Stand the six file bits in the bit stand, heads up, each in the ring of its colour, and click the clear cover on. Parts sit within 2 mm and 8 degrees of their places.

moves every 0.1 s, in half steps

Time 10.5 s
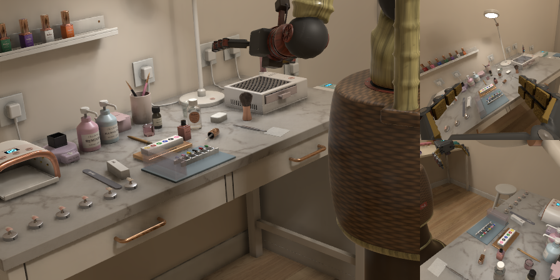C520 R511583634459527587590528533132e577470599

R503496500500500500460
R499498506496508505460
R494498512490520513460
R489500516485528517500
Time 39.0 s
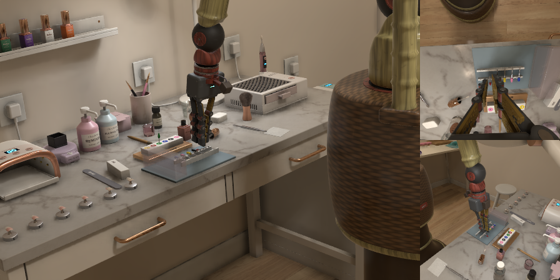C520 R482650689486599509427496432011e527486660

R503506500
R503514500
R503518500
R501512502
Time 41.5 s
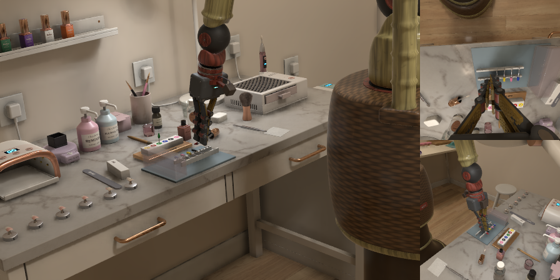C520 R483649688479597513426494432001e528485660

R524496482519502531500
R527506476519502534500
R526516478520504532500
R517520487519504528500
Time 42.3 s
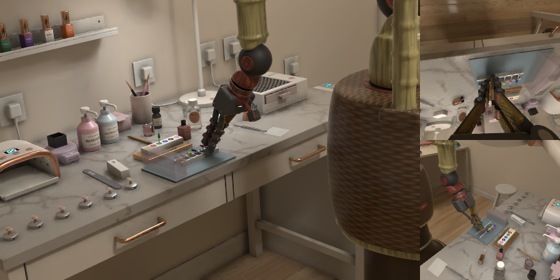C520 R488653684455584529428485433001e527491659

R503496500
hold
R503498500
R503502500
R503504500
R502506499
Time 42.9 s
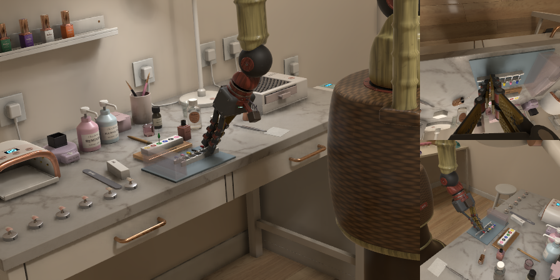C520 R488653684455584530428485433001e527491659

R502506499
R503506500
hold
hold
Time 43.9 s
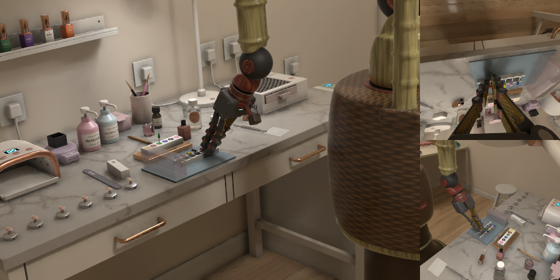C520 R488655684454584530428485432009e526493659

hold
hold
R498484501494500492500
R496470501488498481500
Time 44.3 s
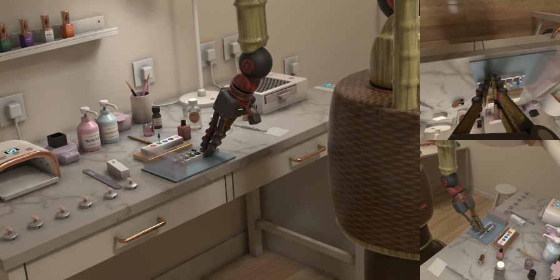C520 R488654684456585529428485433010e527492659

R489458499483496475500
R484458492480496475500
R477460490481498472500
R474464490481498469500
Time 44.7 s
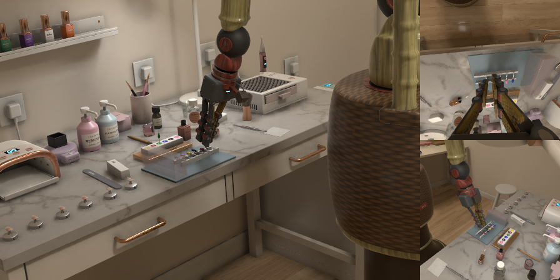C520 R484647683471594517427490433010e530482655

R472472486480498470500
R476480488482498471500
R481490492482498471500
R490496497484498472500
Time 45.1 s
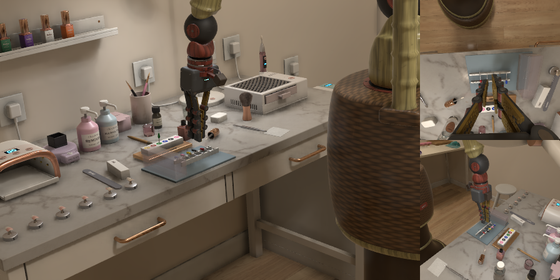C520 R479643680492600505426497432010e527481654

R497498500488498481500
hold
hold
hold
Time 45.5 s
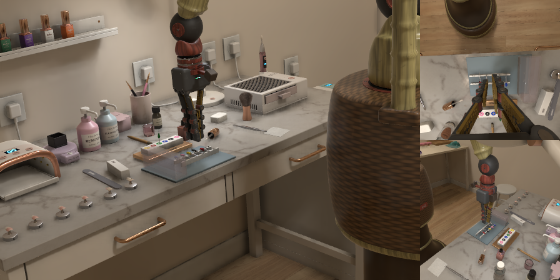C520 R479644680500600500427500432010e525484655

R522512508503500498500
R541528517505500494500
R556538523508500491500
R550534522509500493500
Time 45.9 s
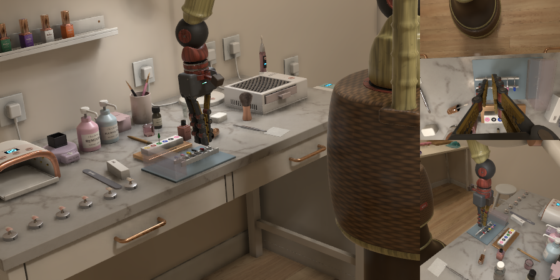C520 R485648683504600503427505432010e524486657

R534528514506500495500
R513520507
R498510507
R495506506
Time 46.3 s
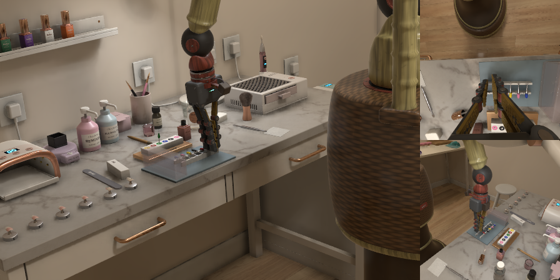C520 R489653685506600505427508432010e523490659

R490500513
R488498517
R491498515
R496496505
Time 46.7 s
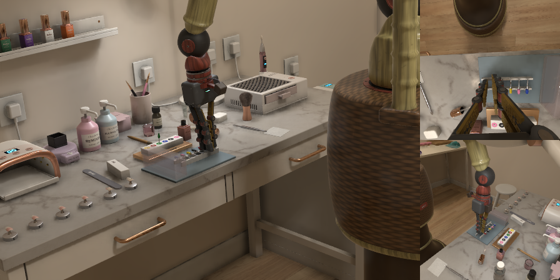C520 R486654688506600506427508432010e522491660

R503490500
R504484499499500498500
R503478500494500495500
R500474503487502490500
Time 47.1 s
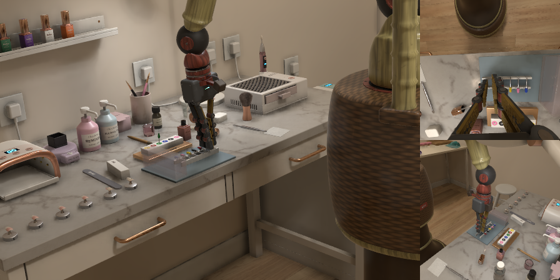C520 R486651688507600504427508432010e523490660

R496474505478502484500
R494478505471502479500
R488482507468502479500
R483486508470502478500
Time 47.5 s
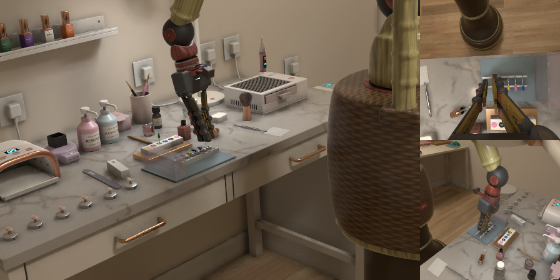C520 R484647689520597487427506432010e521494665

R482492509470502478500
R482500509467502477500
R486510508467502477500
R489516509467502477500
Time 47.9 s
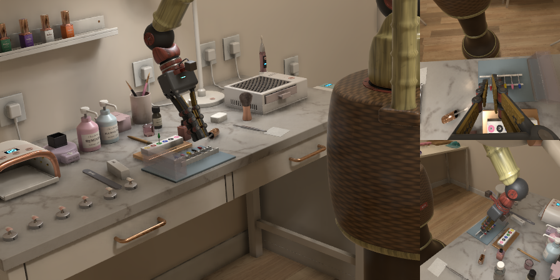C520 R480647691534588467427503432010e515509673

R493520508470500478500
R496520505471502479500
R501512502482502486500
hold
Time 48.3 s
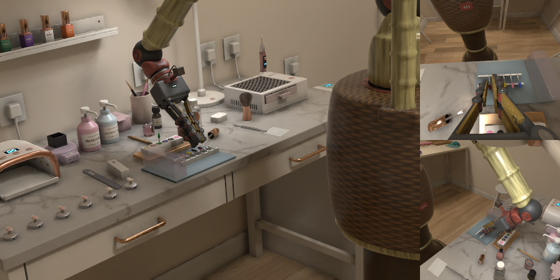C520 R479652692545574451427500432010e511529679

hold
hold
hold
hold
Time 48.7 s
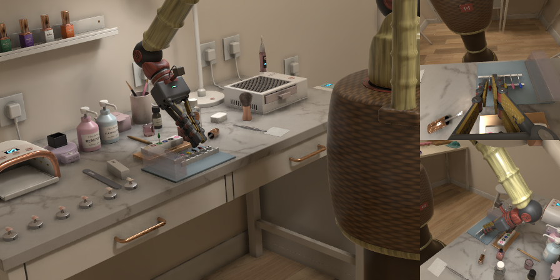C520 R479651692545574451426500432010e511529679

hold
R500500500
hold
hold
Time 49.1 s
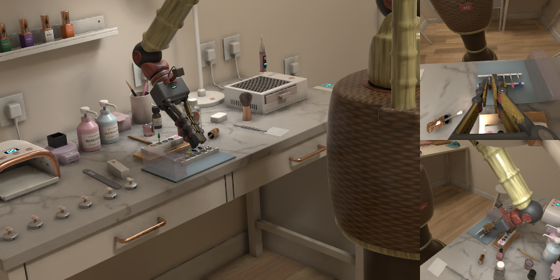C520 R479652692545574451426500432010e511530679

hold
R503508500
R504516502
R506518501
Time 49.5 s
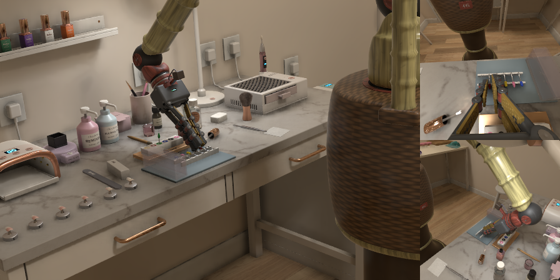C520 R479654692545574451426500432010e511532679

R503508500
hold
hold
R502498499500498500503
hold
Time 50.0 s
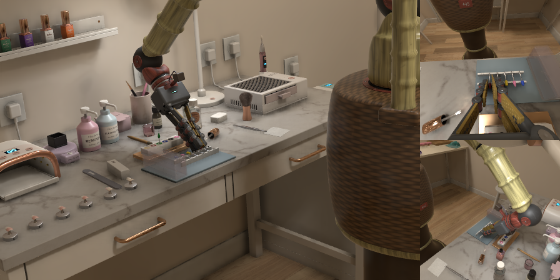C520 R479655692546574451427500432010e511533680

hold
R502498499498502501497
hold
hold
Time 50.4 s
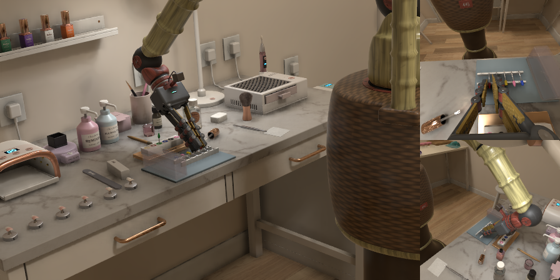C520 R479655692545574451427500432013e511534680

R504498499
hold
hold
hold
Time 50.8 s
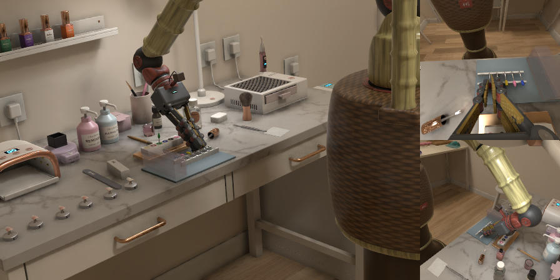C520 R479655692545574450427500432007e511533680

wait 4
R505496496
hold
hold
hold
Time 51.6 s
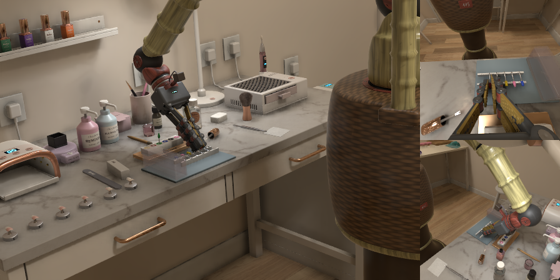C520 R479655692545574451427500432007e511533680

R504486499
R503476498502500503500
R502472499513500510500
R503474498522500518500
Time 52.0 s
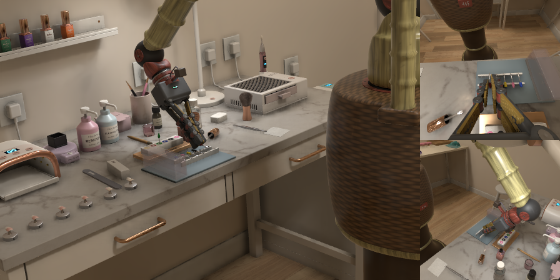C520 R479652692542578454427500432007e512527679

R502474496527500525500
R499472496529498528500
R492472496531498527500
R488472497532498526500
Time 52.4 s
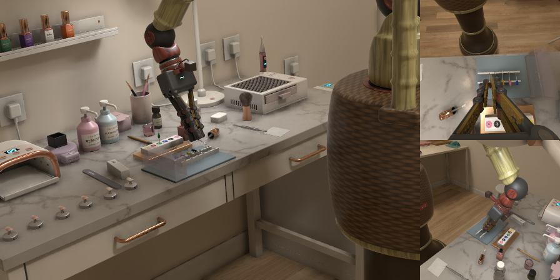C520 R478647691527592472427500432007e517506672

R482472496532500526500
R479472496531500527500
R473472498529500528500
R469474499528500529500
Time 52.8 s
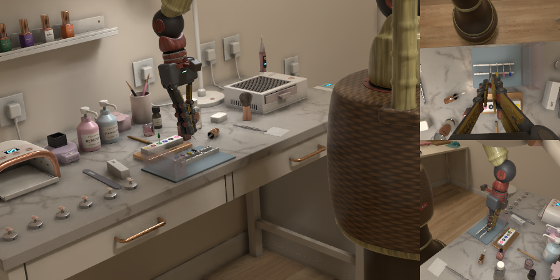C520 R473642690509599493427501432007e522492663

R463476501526500530500
R462480499523500533500
R458482502521498534500
R458486502520498535500
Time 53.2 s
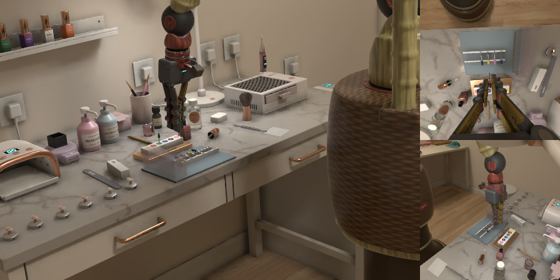C520 R464639690486599508428496431007e525484656

R458490502518496537500
R464496505517496535500
R466500509520496535500
R469504506521496534500
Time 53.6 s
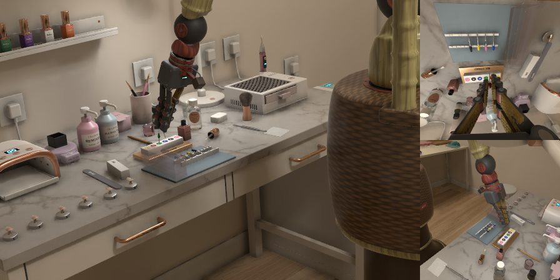C520 R457639691463591521431488428007e527483654

R473508501524496532500
R478510502526500528500
R485512504532504521500
R490514503535508516500
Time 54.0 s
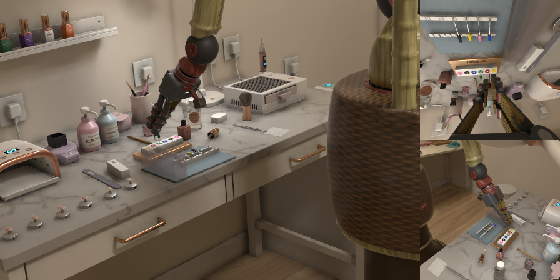C520 R452641691448577537433490426007e523489651

R492518503536514510500
R494518505531516507500
R498512504521512504500
hold
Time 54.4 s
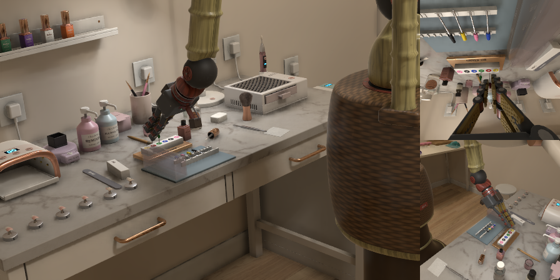C520 R450644692449567554427500431007e515497645

hold
hold
hold
R500504500
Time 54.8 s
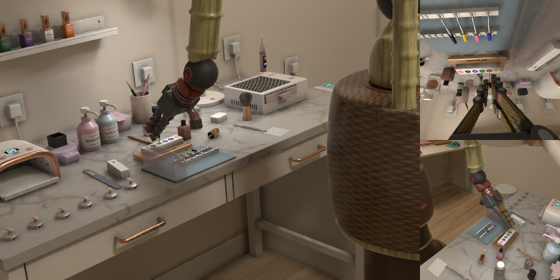C520 R450644692449567554427500432007e514498644

R501508502
R503510500
R503510500
R503512500
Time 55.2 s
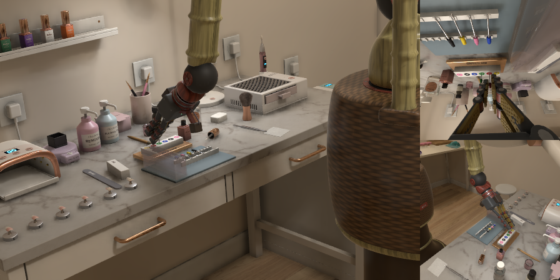C520 R450647692449567554427500432007e513500645

R503512500
R503508500
R503504500
hold
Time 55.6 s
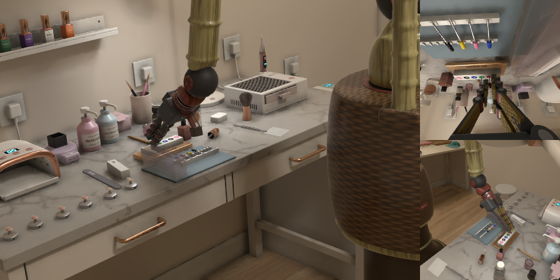C520 R450649692449567554427500432007e512502645

hold
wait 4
R501496502
hold
hold
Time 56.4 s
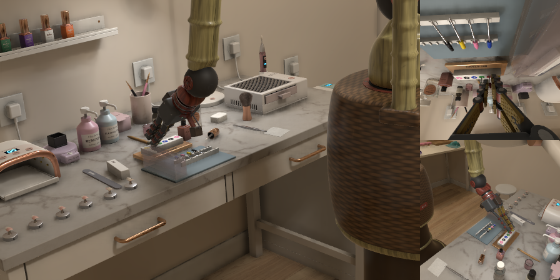C520 R450649692449567554427500432007e512502645

hold
R503496500500500500504
hold
R506490498
R511480491499500498500
R514474489492498496500
R511474491478494492500
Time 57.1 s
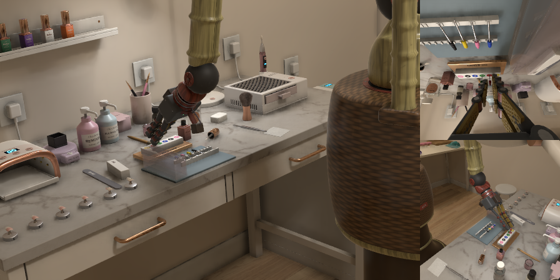C520 R451646691450568553427500431011e514499645

R507478499469488489500
R505480504464486490500
R511482501465488487500
R513480497465494481500
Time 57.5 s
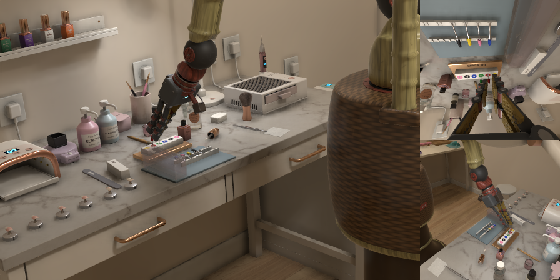C520 R453643690452582532433489427011e522490651

R516478498469498476500
R522480498474502470500
R527482499479504466500
R528484494480504465500
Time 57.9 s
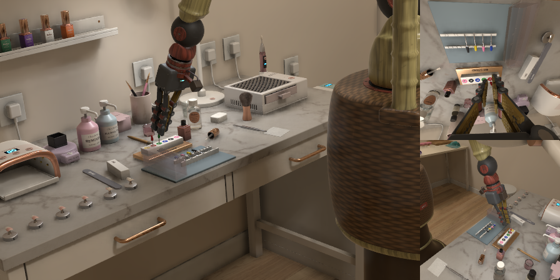C520 R456640690469594517430490429011e526485653

R532488493480504465500
R536494495480504465500
R538498496480502465500
R539504495479500466500
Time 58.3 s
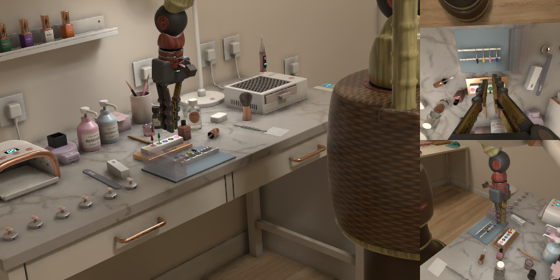C520 R463639689493600504427498432011e524486655

R539508495476500468500
R538512496474500470500
R534514499472500471500
R530516500471500472500
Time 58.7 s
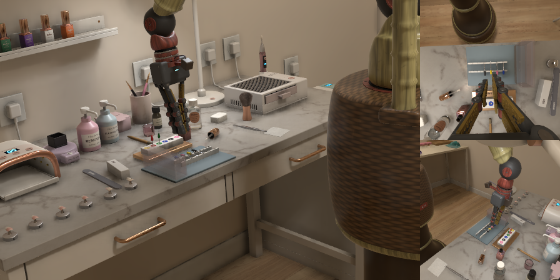C520 R470641688514598487427501431011e520494661

R528520501469502473500
R524522502469502476500
R520522500469502476500
R514522502470500475500
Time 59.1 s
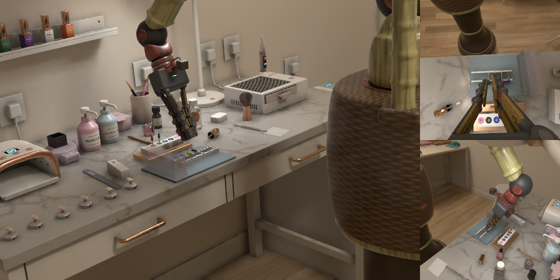C520 R474646688530589467427500432011e515509670

R511526501472500474500
R507528502473500475500
R506524501478500482500
R503512500487500490500
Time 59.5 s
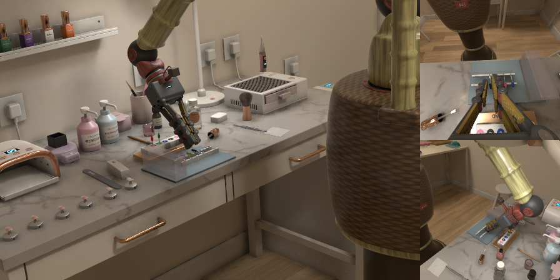C520 R475651689545576452427500432011e510530676

hold
hold
hold
R503498500
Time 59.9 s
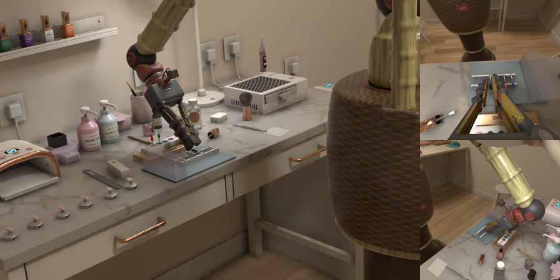C520 R475652689546574451427500432011e510532677

hold
R503498500
R503498500
hold
hold
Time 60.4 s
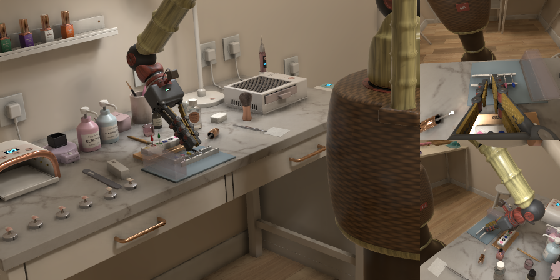C520 R475652689546574451427500432011e510532677

R503506498
R502514496
R502516496
R502508499
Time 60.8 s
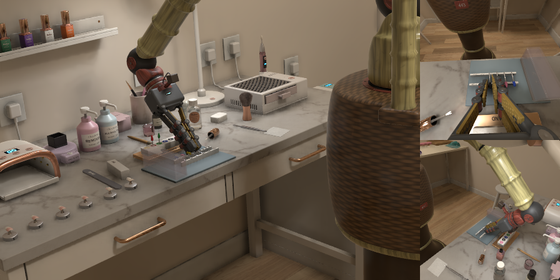C520 R475655688546574451427500432011e509535677

hold
hold
R504498499500500500497
hold
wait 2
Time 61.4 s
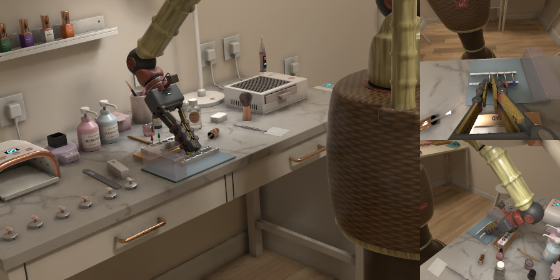C520 R475655689546574451427500432010e509535677

R503498498
hold
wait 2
R503488498
R503476498502500503500
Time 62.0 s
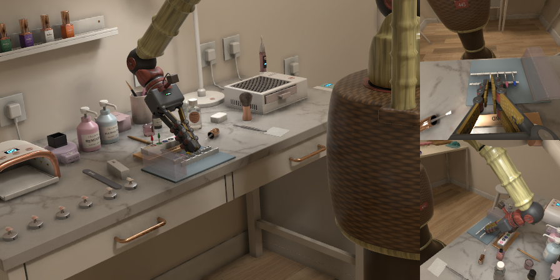C520 R475655688546574451427500432006e509535677

R504470499511500511500
R504472499520500520500
R504474499527500525500
R503474500530500525500
